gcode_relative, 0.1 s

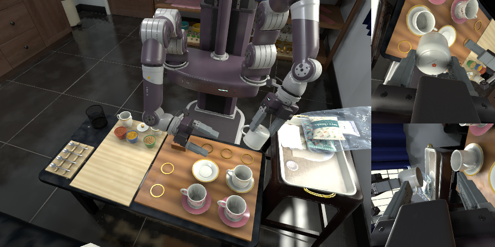R 459 93 206, 5 96 -27, 23 -27 -93, 84. L 389 252 268, 30 -30 -91, 31 -87 39, 61. Base. Camera 937 179 822, -64 -23 -73, -33 94 -1

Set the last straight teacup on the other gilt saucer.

T1 G91 G1 X0.3 Y-10.9 Z8.2 A2.7 B7.1 C-0.6 S83.8
T2 G91 G1 X5.6 Y-24.7 Z4.5 A-3.2 B-4.1 C-0.9 S51.7
